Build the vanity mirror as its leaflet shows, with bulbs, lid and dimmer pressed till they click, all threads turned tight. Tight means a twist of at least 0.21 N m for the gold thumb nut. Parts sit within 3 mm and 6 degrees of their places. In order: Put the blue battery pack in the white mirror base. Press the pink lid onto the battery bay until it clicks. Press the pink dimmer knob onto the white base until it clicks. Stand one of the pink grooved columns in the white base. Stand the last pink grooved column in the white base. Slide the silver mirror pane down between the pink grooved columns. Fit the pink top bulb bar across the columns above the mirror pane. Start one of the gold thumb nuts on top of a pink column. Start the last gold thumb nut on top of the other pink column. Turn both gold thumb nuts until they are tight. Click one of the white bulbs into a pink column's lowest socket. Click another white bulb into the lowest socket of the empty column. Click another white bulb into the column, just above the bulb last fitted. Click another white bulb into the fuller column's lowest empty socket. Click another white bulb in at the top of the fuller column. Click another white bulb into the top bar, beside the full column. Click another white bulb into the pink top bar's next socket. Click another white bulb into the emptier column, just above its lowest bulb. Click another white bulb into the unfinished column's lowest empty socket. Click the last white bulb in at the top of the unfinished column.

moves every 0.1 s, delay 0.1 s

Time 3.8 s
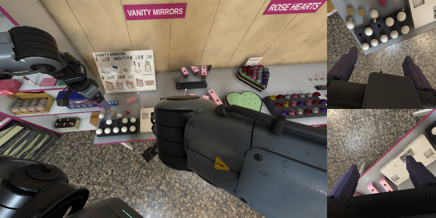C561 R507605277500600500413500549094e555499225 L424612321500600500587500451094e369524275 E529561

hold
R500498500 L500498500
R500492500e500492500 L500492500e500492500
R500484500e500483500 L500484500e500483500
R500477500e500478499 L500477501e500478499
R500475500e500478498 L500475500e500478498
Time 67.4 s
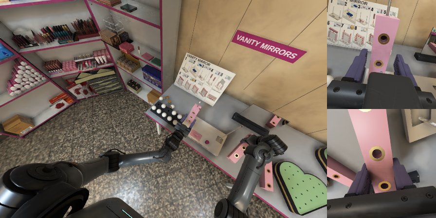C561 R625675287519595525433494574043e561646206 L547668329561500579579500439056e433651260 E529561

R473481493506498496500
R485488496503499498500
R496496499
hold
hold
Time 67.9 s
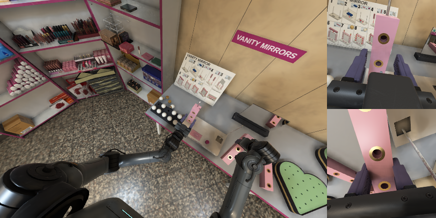C561 R617670285523592531432493573043e557649199 L547668329561500579579500439056e433651260 E529561

hold
hold
R501499500
hold
hold
R501500500
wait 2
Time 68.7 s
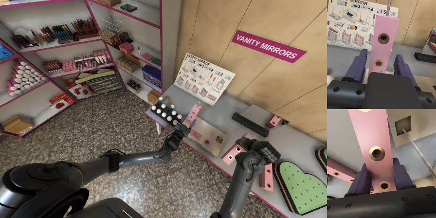C561 R618670285523592530432493573043e557649199 L547668329561500579579500439056e433651260 E529561

R500497500 L500498500
R500491500e502492500 L500492500e500492502
R500483500e502483500 L500484500e500483502
R500477501e502478500 L500477501e500478501
R500474500e504478499 L500474501e499478501
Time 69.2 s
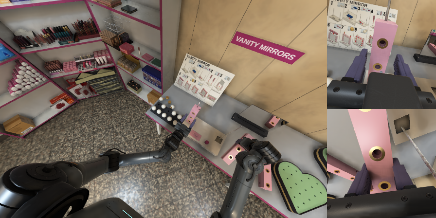C561 R618670285523592531432493573043e558647199 L547667329561500579579500439056e433649261 E529561

R500475500e503479499 L500475500e500479501
R501479500e500480500 L500479500e501480500
R500480500e500480500 L500481500e501480500
R500481500e499480499 L500482500e501480500
R500486500e497481499 L500487500e502480499
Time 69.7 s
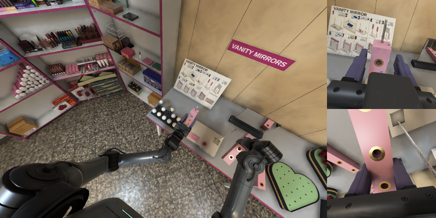C561 R618668285523592531432493573043e559647199 L547666329561500579579500439056e433649261 E529561

L500494500
hold
hold
hold
hold
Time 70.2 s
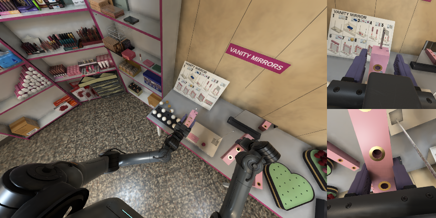C561 R618670285523592530432493573043e558649199 L547668329561500579579500439056e433651261 E529561

R503486512505501491500
R505471524511501482500 L500500500
R506460527515500478500
R506453524517499476500
R504447518518498476500
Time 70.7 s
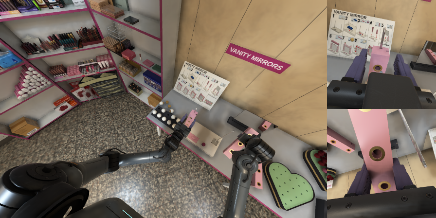C561 R620654295550573548431499573043e567648192 L547668329561500579579500439056e433651261 E529561

R503444513518497477500e521494483
R499443510519495477500
R493444507519494478500
R483449502520494479500
R473456500521493482500
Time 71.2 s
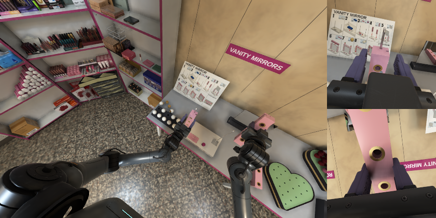C561 R619627300565531569426504568043e574646183 L547668329561500579579500439056e433651261 E529561

R464474500519493487500e494503480
R462490501515494492500e489505486
R476498500508497496500e491504492
R492500500e497501498
hold
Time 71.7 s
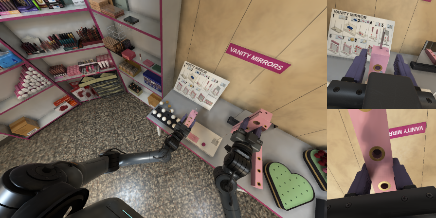C561 R603617300561500579421501561043e570648176 L547668329561500579579500439056e433651261 E529561

hold
R500505501
R499510501501500500500
R499512501
R499511500
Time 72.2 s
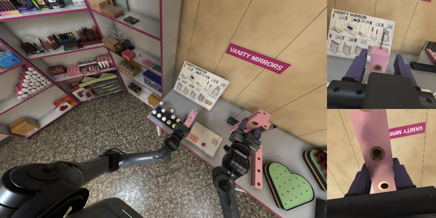C561 R603620300561499579421500561043e569648175 L547668329561500579579500439056e433651261 E529561

R500512500
R500515501
R500516501
hold
hold
